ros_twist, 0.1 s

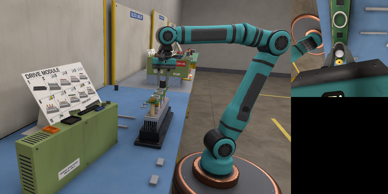R 390 107 205, 0 0 -100, 98 17 0, 28. Camera 297 1130 433, 16 -95 -28, -98 -18 4

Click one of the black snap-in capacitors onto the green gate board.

twist: {linear: {x: 0.000, y: 0.000, z: 0.000}, angular: {x: 0.00, y: 0.00, z: 0.00}}
gripper: {position: 0.043}
